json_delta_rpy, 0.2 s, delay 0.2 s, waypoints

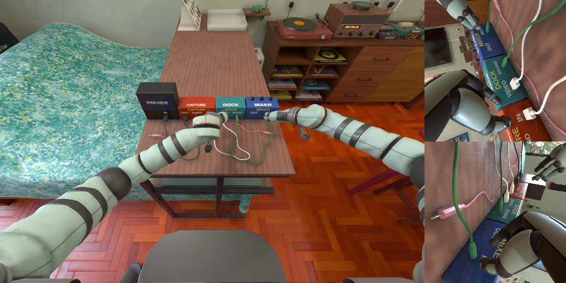R 624 -259 60, 76 -5 -64, 6 100 0, 13, tips 12 22 104, 13 57 105, 6 37 59. L 574 -8 98, 67 38 -64, -48 87 0, 12, tips 12 -22 105, 13 -57 106, 5 -37 62. Base. Head 0 49. Camera 114 -2 571, 59 0 -81, 0 -100 0

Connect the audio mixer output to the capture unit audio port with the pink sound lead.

{"right": {"position": {"x": -0.5, "y": 6.4, "z": -1.2}, "rotation": {"roll": -0.4, "pitch": 0.0, "yaw": -4.5}, "thumb": {"thumb_x": 0.2, "thumb_y": -0.5, "thumb_z": 0.0}, "index": {"index_x": 0.0, "index_y": -0.2, "index_z": 0.0}, "middle": {"middle_x": 0.0, "middle_y": -0.7, "middle_z": 0.6}}, "left": {"position": {"x": -1.2, "y": 11.4, "z": 0.5}, "rotation": {"roll": 0.1, "pitch": -0.4, "yaw": 3.5}, "thumb": {"thumb_x": -0.7, "thumb_y": -0.7, "thumb_z": 0.1}, "index": {"index_x": -0.1, "index_y": 0.2, "index_z": 0.0}, "middle": {"middle_x": 0.5, "middle_y": -0.2, "middle_z": 0.0}}, "base": {"forward": 0.4, "left": 0.1, "turn_left": 0.0}}
